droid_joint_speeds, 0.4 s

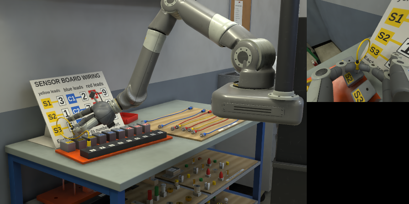R joints 23 57 23 114 130 46 -111, 722 109 79, 73 46 -50, 53 -85 0, 6, tips 0 -17 159, 30 102 174, 0 12 161, -30 94 177. Torso joints 865. Base. Camera -159 1385 506, 38 -90 -20, -92 -39 1

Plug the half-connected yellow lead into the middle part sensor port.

[0.02, -0.01, -0.02, 0.05, -0.03, 0.05, -0.02, 1.00, 0.000, 0.009, -0.005, 0.000, 0.000, 0.000, 0.000, -0.011, -0.008, 0.000, 0.000, 0.000, 0.000, 0.000, 0.000, 0.000]
